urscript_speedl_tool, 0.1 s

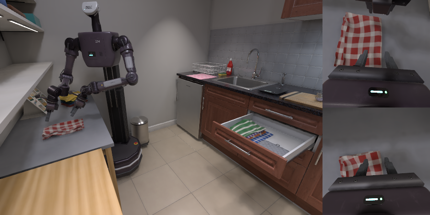R -831 493 1002, -38 90 -20, -48 0 88, 48. L -693 493 1078, -55 78 -30, -48 0 88, 50. Base. Camera 1356, -1 39 92, 100 2 0

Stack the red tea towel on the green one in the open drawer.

speedl(in_tool([-0.037, 0.006, 0.065, 0.08, -0.03, 0.04]), a=5) # right
rq_move(144) # right
speedl(in_tool([-0.050, 0.012, 0.055, 0.06, 0.01, 0.05]), a=5) # left
rq_move(139) # left
set_base([0.000, 0.000, 0.00])
